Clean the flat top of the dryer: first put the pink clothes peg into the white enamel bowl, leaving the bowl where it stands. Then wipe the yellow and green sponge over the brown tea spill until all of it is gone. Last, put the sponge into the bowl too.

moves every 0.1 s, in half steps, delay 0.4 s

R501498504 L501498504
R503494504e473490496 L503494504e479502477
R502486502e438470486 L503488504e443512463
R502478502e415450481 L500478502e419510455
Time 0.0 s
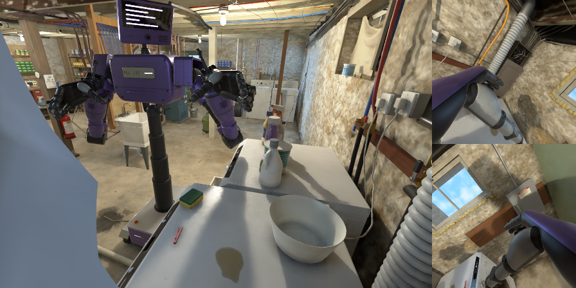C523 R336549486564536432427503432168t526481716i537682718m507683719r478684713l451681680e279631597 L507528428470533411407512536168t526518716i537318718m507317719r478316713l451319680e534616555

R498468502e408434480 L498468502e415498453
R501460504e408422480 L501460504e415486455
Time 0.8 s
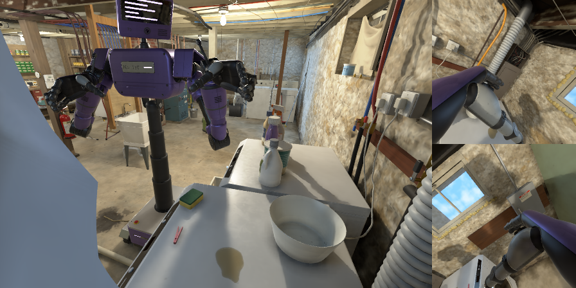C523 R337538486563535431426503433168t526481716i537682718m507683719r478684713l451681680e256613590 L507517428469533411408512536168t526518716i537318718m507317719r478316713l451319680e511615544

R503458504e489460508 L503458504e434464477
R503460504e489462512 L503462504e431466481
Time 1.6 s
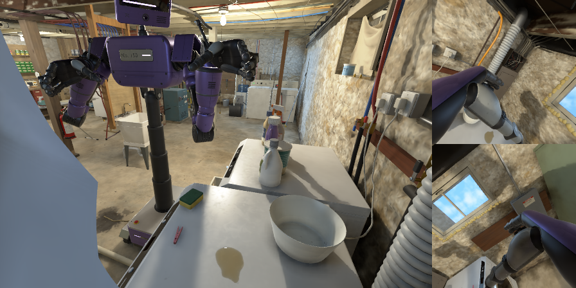C523 R336521486564536432427503432168t526481716i537682718m507683719r478684713l451681680e252591589 L507500428469533411408512537168t526518716i537318718m507317719r478316713l451319680e486599533

hold
hold
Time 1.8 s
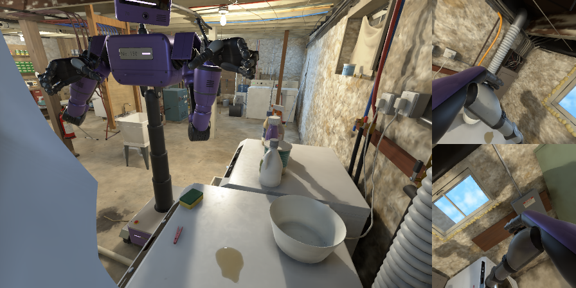C523 R336520486564537432427503432168t526481716i537682718m507683719r478684713l451681680e252589590 L507499428469533411408512537168t526518716i537318718m507317719r478316713l451319680e480597532

L501496504m500501500
Li497500500m500521501r500511502l500502501
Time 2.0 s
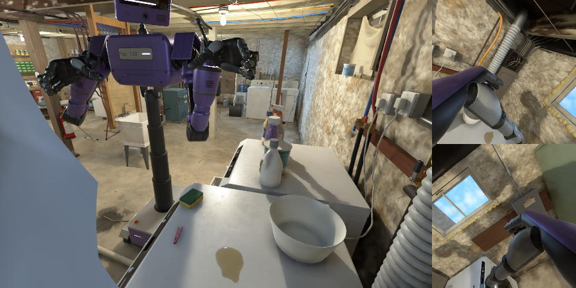C523 R336520485564536433427503432168t526481716i537682718m507683719r478684713l451681680e252590590 L507499428470533411408512536168t526518716i537318718m507317719r478316713l451319680e478597531

Li494500500m501575477r500556495l503531511
Li491500499m503599435r503606453l509584499
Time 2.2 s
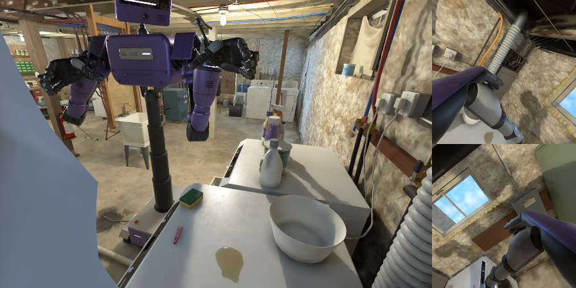C523 R336520486564536433427503432168t526481716i537682718m507683719r478684713l451681680e251590590 L507499428470533411407512536168t526518716i537318718m507317719r478316713l451319680e477597531

Li493500499m503577421r504594417l513608454
Lm503532442r503552418l508575420
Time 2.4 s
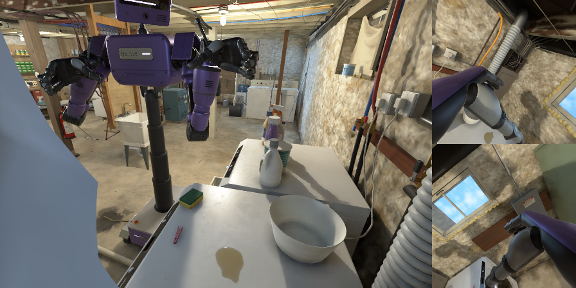C523 R336520486564536432427503432168t526481716i537682718m507683719r478684713l451681680e252590590 L507499428470533411407512536168t526518716i537318718m507318719r478316713l451319680e477597531

R503498504 Lr502511455l503525431
Lm501502489r501501487l500500465
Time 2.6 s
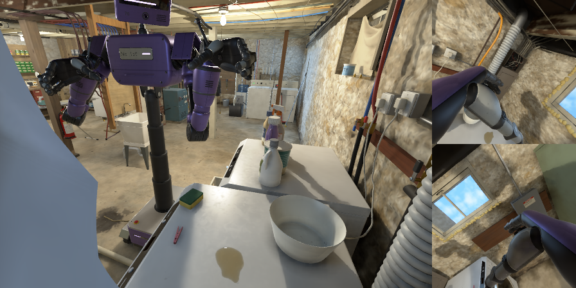C523 R336520486564536433427503432168t526481716i537682718m507683719r478684713l451681680e252590590 L507499428470533411407512536148t526519716i532318718m507370709r478354713l453338688e477597531

Lm500500493r501500496l501500495
L502506498500500500500t500494502i499514502r500499492l501500495
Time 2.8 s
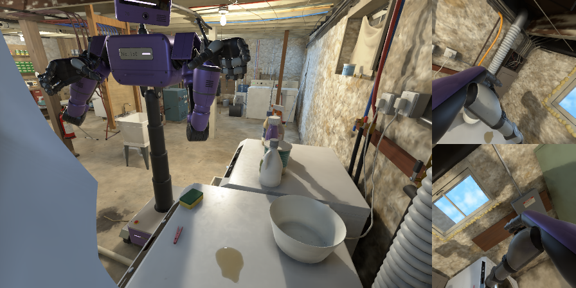C523 R336520486564536432427503432168t526481716i537682718m507683719r478684713l451681680e252590590 L507499428469533411407512536123t526519716i527318717m510421649r482427649l461424659e477596531

L498524482504498499500t500488501i499519502m500499498
L491546463510496497500t500489501i500517501e491514521
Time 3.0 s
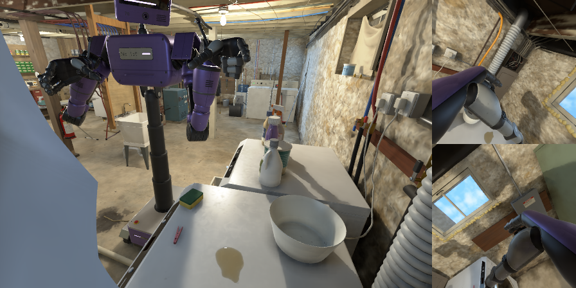C523 R336520486564536432427503432168t526481716i537682718m507683719r478684713l451681680e252590590 L507499428470533411407512536121t526519716i527318717m511424637r482431624l462432611e477596531

L485566448514494496500t500488500i500512500e515518534
L484580442514492496500t499489500i500512500e513518533
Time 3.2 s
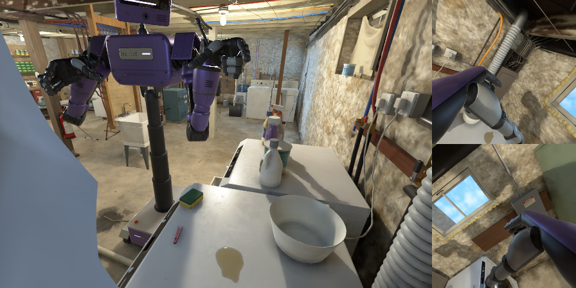C523 R337520486564536432427503432168t526481716i537682718m507683719r478684713l451681680e252590590 L507499428470533411407512536121t526519716i527319717m511424631r483430622l463433608e477596531

L482584444514492496500t500488500i500513500e489516522
L477584449516492496500t500488500i500513500e471510512
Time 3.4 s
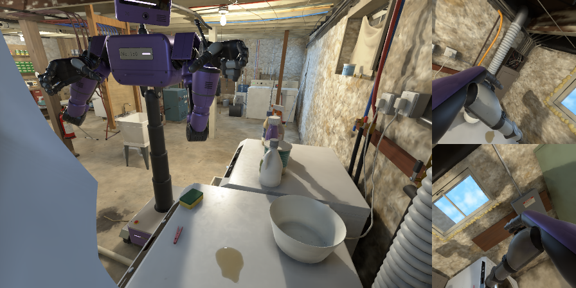C523 R336520486564536432427503432168t526481716i537682718m507683719r478684713l451681680e252590590 L506503425471536411407512535104t527510718i526335719m511424630r482430616l462431605e477597532

L473584451518492496500t500489500i500512500e471506506
L470586456518492496500t500489500i500512500e495502505
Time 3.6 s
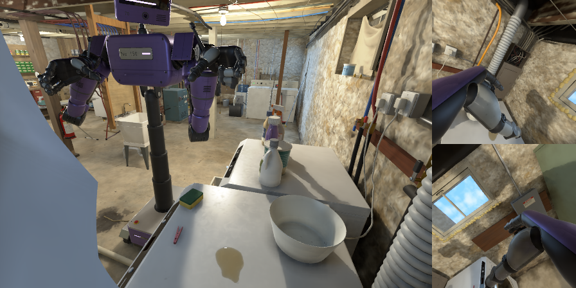C523 R336520486564536432427503432168t526481716i537682718m507683719r478684713l451681680e252590590 L505512418474542413406511533095t527504718i526341719m511424630r482430616l462431604e479599535

L470590458518492496500t500489500i500512500e517500504
L473592461518492496500t500489500i500512496e503498495
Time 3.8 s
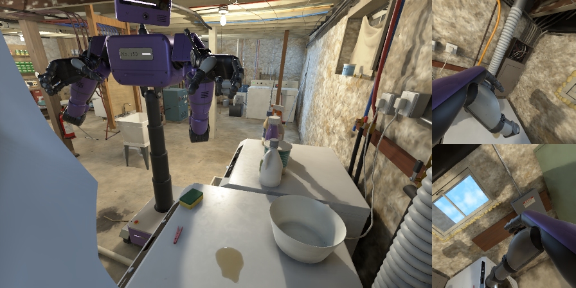C523 R337520486564536432426503432168t526481716i537682718m507683719r478684713l451681680e252590589 L503522412478547415406511531083t526496718i526350719m511424630r482430616l462431604e479601538

L471594464520494497500t500489500i500512489e480496487
L465592466520494497500t500489500i502512481e467494482
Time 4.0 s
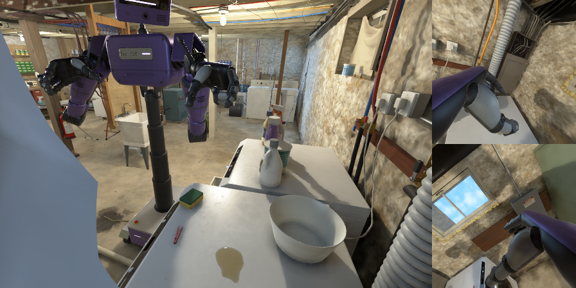C523 R336520486564536432426503432168t526481716i537682718m507683719r478684713l451681680e252590589 L500532406482554418405511528072t526489718i526358719m511424630r482430616l462431604e477602540

L464590471522494495500t500490499i502511483e467492478
L462592475522492495500t500490492i502510490e486488474
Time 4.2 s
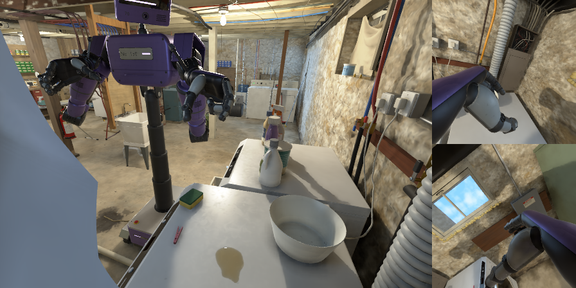C523 R336520486564536432427503432168t526481716i537682718m507683719r478684713l451681680e252590590 L497543401486559421404511525061t526482718i526365719m511424630r482430616l462431604e479603542

L463592479522492495500t501489486i501503497e506482467
L465594483524492495500t501490483i500504500e491482463
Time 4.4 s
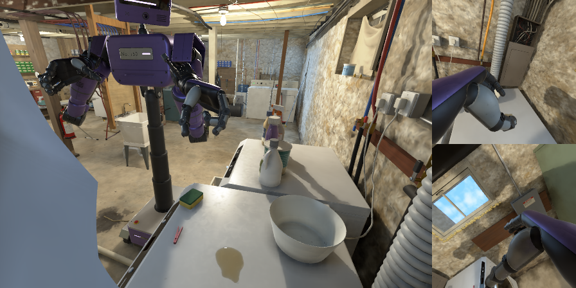C523 R336520486564536432426503432168t526481716i537682718m507683719r478684713l451681680e252590589 L494554397489565425403511523050t526475718i527375711m511424630r482430616l462431604e477603542

L464594485526492496500t501487485i500502500e464480460
L458592488526492496500t501490492i500501500e452478458
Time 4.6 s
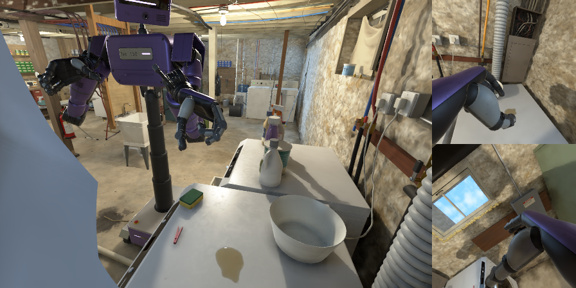C523 R336520486564536432426503432168t526481716i537682718m507683719r478684713l451681680e252590589 L489565394493571430403511521039t527469717i529382699m511424630r482430616l462431604e474603541

L456592492527492494500t500497502i501506498m500500498r500499498l501500499e447476455
L457592496527490494500t499507505i500501500m499500500r500499500l501500500e443474453
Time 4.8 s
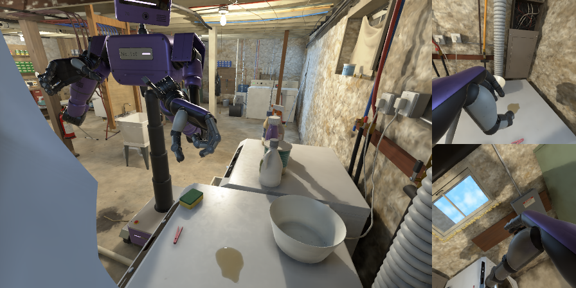C523 R336520486564536432426503432168t526481716i537682718m507683719r478684713l451681680e252590589 L486576392499577436402513517030t528461707i529384698m511424630r482430616l462431604e475602540

L455588498528490496500t500502498i500501500m500500501e441468452
L460576501525490494500t501498495r500500501e447466451
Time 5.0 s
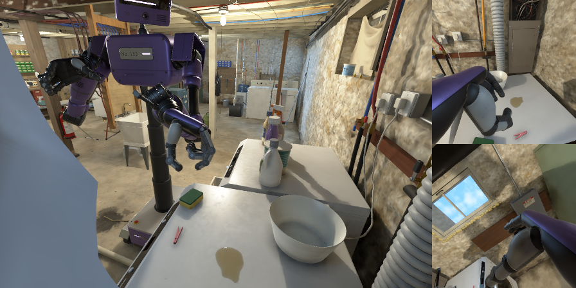C523 R336520486564536432426503432168t526481716i537682718m507683719r478684713l451681680e252590589 L482587390503583444402513514022t528453698i529386698m511424630r482430616l462431604e472601538

L466556505520494497500t502495495
L478536505514496500500t501497499
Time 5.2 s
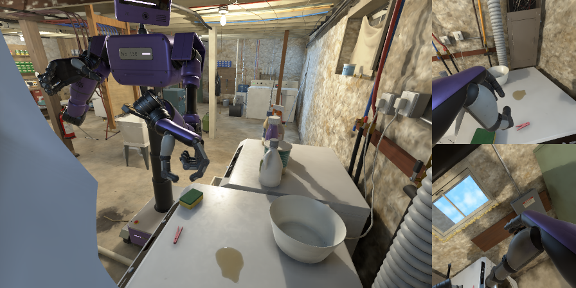C523 R336520486564536432426503433168t526481716i537682718m507683719r478684713l451681680e252590589 L477598390508588453402514511020t528452699i530388697m511424629r482430615l463431604e467600535

L493512505506500501500t501497500
hold
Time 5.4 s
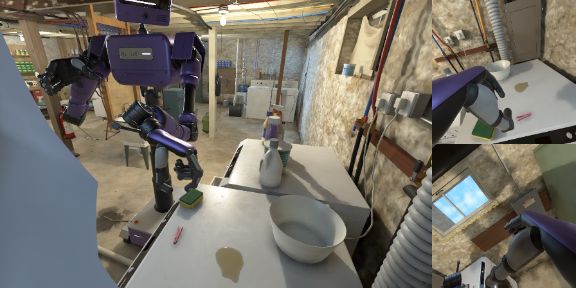C523 R336520486564537432426503433168t526481716i537682718m507683719r478684713l451681680e252590589 L472609390512592463402516508023t528455698i530387698m511424630r483429615l463431604e462598531

L503496504t500498500
hold
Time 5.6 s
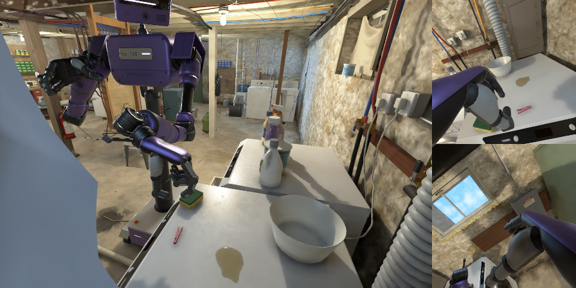C523 R336520486564536432426503432168t526481716i537682718m507683719r478684713l451681680e252590589 L469615391515594469402517505020t529452696i530387698m511424630r483429616l463431604e457596528

hold
hold
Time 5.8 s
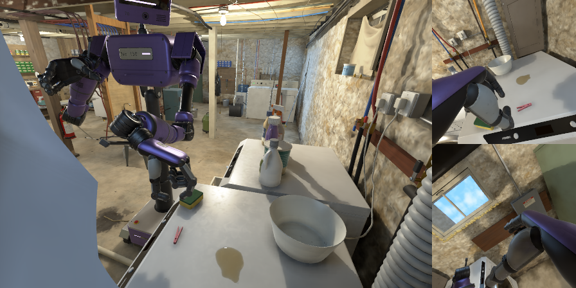C523 R336520486564536432427503432168t526481716i537682718m507683719r478684713l451681680e252590589 L469616391515595471402518505019t529450696i530387698m511424630r483429616l463431604e456595527

L503496504
hold
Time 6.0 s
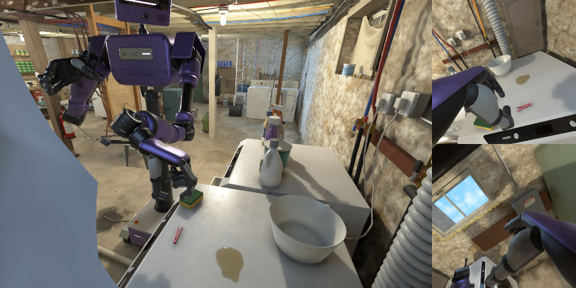C523 R336520486564536432427503432168t526481716i537682718m507683719r478684713l451681680e252590590 L469616391514595471402517506018t529449696i529387698m511424630r483429616l463431604e456595528

hold
hold
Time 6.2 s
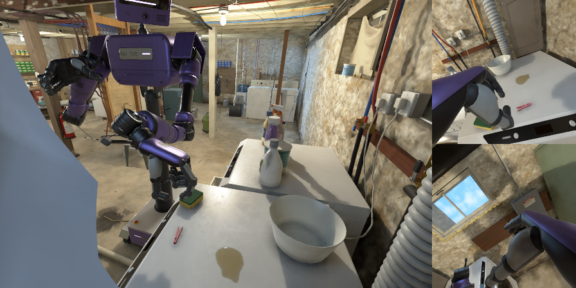C523 R336520486564536432427503432168t526481716i537682718m507683719r478684713l451681680e252590590 L469616391514595471402517506018t529449696i529387698m511424630r483429616l463431604e456595528

L505516489501500504500
L511536474501502508500
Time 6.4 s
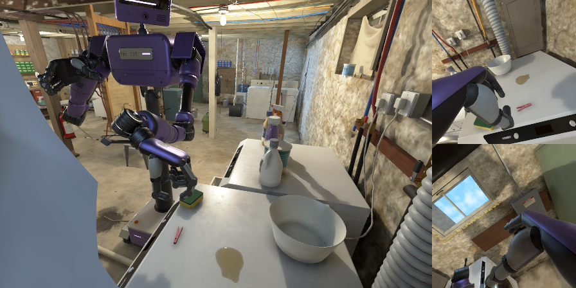C523 R336520486564536433427503432168t526481716i537682718m507683719r478684713l451681680e252590590 L469616391514595471402517506017t529449696i529387698m511424630r483429616l463431604e456595528

L517550459501504510500
L518556455500504512500
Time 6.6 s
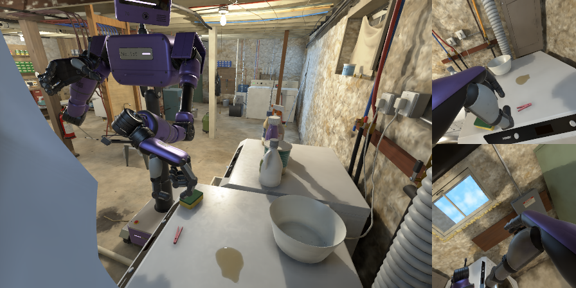C523 R336520486564536432427503432168t526481716i537682718m507683719r478684713l451681680e252590590 L469616391514595471402516506017t529449696i529387698m511424630r483429616l463431604e456595528

L515554462498504512500
L512550470497504508500
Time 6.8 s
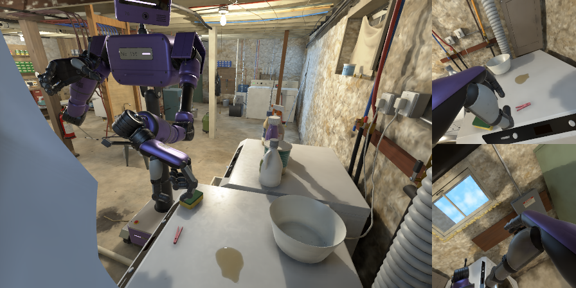C523 R336520486564536432427503432168t526481716i537682718m507683719r478684713l451681680e252590590 L469619389512595472401515506017t529449696i529387698m511424630r483429616l463431604e456595527

L508542483
L503536492e500486482
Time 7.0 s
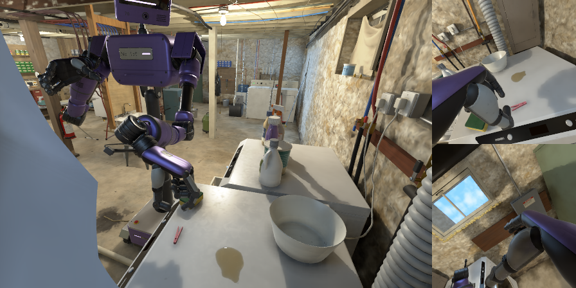C523 R336520486564536432426503432168t526481716i537682718m507683719r478684713l451681680e252590590 L471625384508596473401511508017t529449696i529387698m511424630r483429616l463431604e456593525

L500528498496500501500e506488483
L502520502e509486481
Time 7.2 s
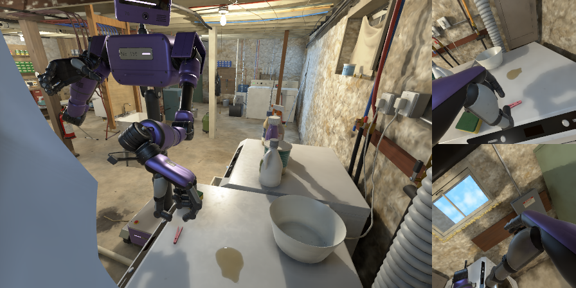C523 R336520486564536432426503432168t526481716i537682718m507683719r478684713l451681680e252590589 L472632380503596474401506509017t529449696i529387698m511424630r483429616l463431604e457592523

L503516504e511484480
L503514504e509482479
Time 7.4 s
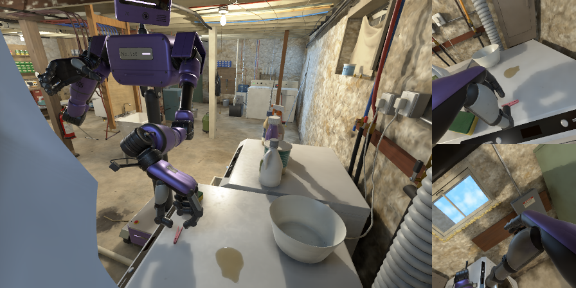C523 R336520486564536432426503432168t526481716i537682718m507683719r478684713l451681680e252590589 L473637378502596474401505510017t529449696i529387698m511424630r483429616l463431604e457591522

L502508502
hold
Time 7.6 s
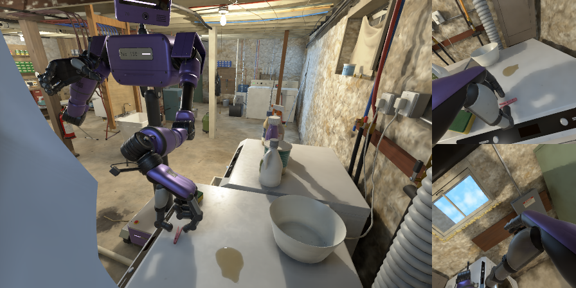C523 R336520486564536432427503432168t526481716i537682718m507683719r478684713l451681680e252590589 L472640377503596473401505509017t529449696i529387698m511424630r483429616l463431604e458592523

hold
hold
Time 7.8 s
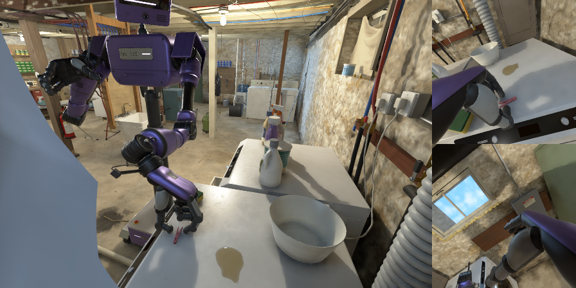C523 R336520486564536432427503432168t526481716i537682718m507683719r478684713l451681680e252590589 L472642377503596472401506509017t529449696i529387698m511424630r483429616l463431604e461592523

L502508502
L502516502
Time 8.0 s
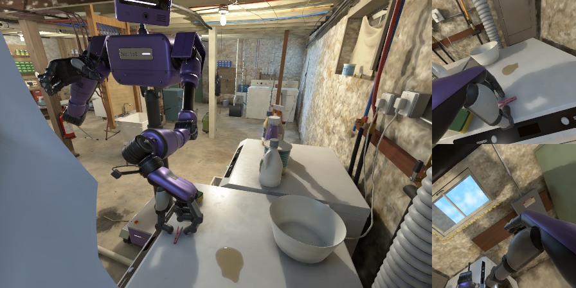C523 R336520486564536432427503432168t526481716i537682718m507683719r478684713l451681680e252590589 L472642377502596472401505509017t529449695i529387698m511424630r483429616l463431604e462592523

Lt500501501
L503516504
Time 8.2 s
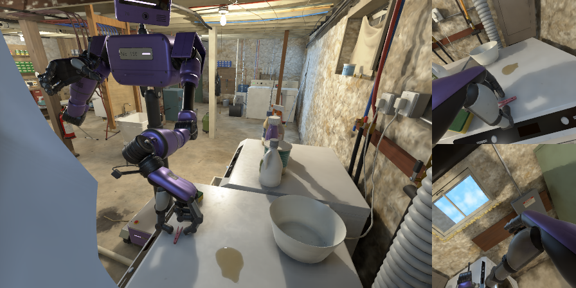C523 R336520486564536432427503432168t526481716i537682718m507683719r478684713l451681680e252590590 L472642377502596472401505510017t529449695i529387698m511424630r483429616l463431604e462592523

hold
Lt500501502
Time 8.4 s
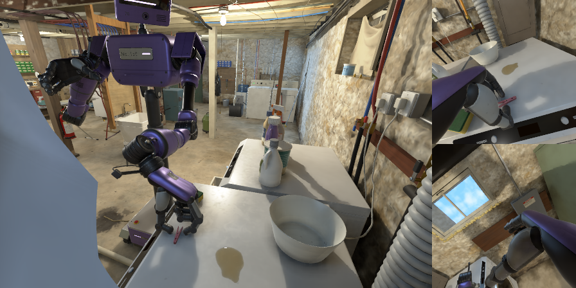C523 R336520486564536432427503432168t526481716i537682718m507683719r478684713l451681680e252590590 L472642377502596472401504510017t529448695i529387698m511424630r483429616l463431604e462592523

Lt500498502i500504500
Lt500496501i500505500
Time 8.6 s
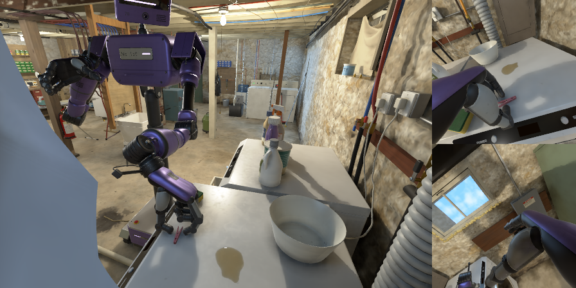C523 R336520486564536432427503432168t526481716i537682718m507683719r478684713l451681680e252590590 L472642377501596472401504510017t529448694i530387698m511424630r483429616l463431604e462592523

hold
Li501505500
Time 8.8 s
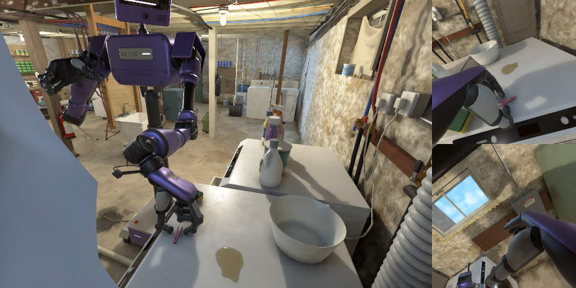C523 R336520486564536432427503432168t526481716i537682718m507683719r478684713l451681680e252590590 L472643377501596472401504510017t529448694i530387698m511424630r483429616l463431604e462592523

hold
Lt499498501i500504500
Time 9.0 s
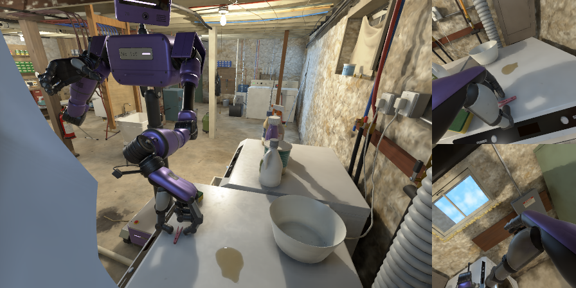C523 R336520486564536432427503432168t526481716i537682718m507683719r478684713l451681680e252590590 L472642377501596472401504510015t529448695i530388698m511424630r483429616l463431604e462592523

Lt499498501i500504500
Lt499497501i500504500
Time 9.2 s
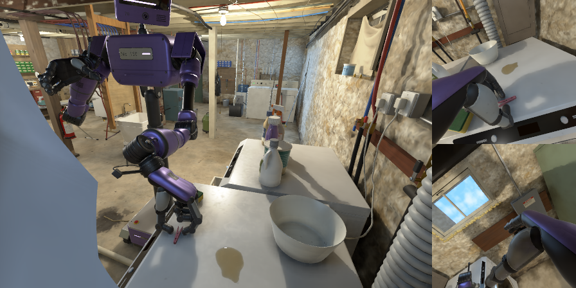C523 R336520486564536432427503432168t526481716i537682718m507683719r478684713l451681680e252590590 L472643377501596472401504510012t530446695i530391698m511424630r483429616l463431604e462592523

Lt499497501i500504500
Lt499497501i500504500
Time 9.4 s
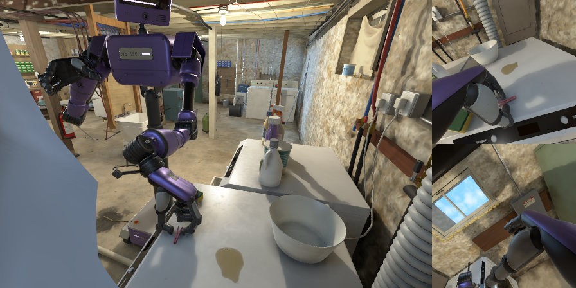C523 R336520486564536432427503432168t526481716i537682718m507683719r478684713l451681680e252590590 L472643377501596472401504510010t530445694i531394698m511424630r483429616l463431604e462592523

Lt499497501i500504500
Lt499496501i500504501
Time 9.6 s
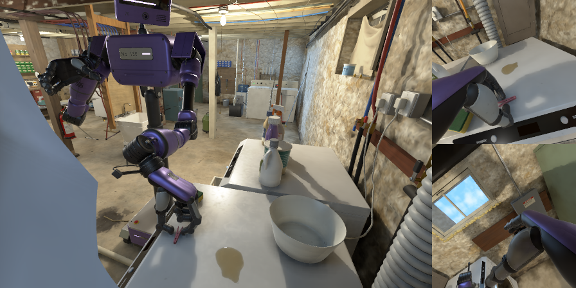C523 R336520486564536432427503432168t526481716i537682718m507683719r478684713l451681680e252590590 L472643377501596472401504510008t530444694i531395698m511424630r483429616l463431604e462592523

Li500504501
Lt499496501i500504501
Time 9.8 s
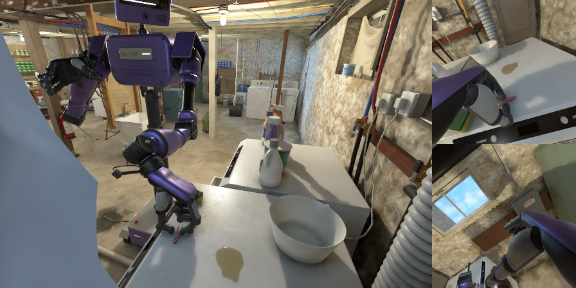C523 R336520486564536432427503432168t526481716i537682718m507683719r478684713l451681680e252590590 L472643377501596472401504510006t530443695i531397697m511424630r483429616l463431604e462592523

Lt499497501i501505501
Lt499496500
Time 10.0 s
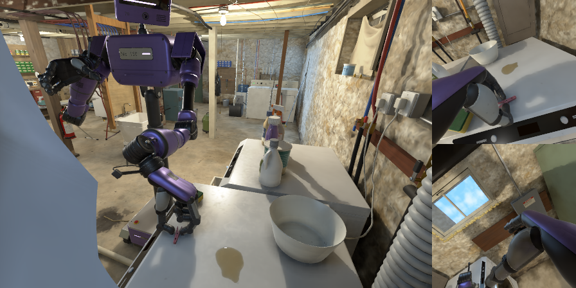C523 R336520486564536432427503432168t526481716i537682718m507683719r478684713l451681680e252590590 L472643377501596472401504510004t530442695i531399698m511424630r483429616l463431604e462592523

Lt499500500i500501499
Lt499498499i500502498m500500496r500500496l500500497
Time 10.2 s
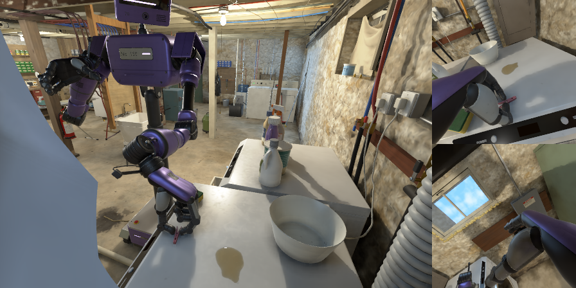C523 R336520486564536432427503432168t526481716i537682718m507683719r478684713l451681680e252590590 L472643377501596472401504509000t530439695i531401698m511424630r483429616l463431604e462592523

L501514504m500501494r500500495l501499495
L503504504t499497500i500503499m500501494r500500495
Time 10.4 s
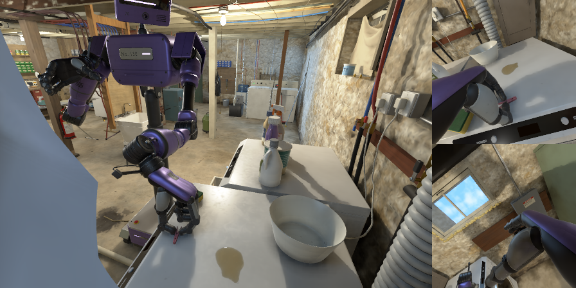C523 R336520486564536432427503432168t526481716i537682718m507683719r478684713l451681680e252590590 L473642377502596472401504509000t530439695i532403698m511424630r483429616l463431604e462592523

L505494503m500500494r500500495l501499496
L506486503m500500494r500499495l501499496
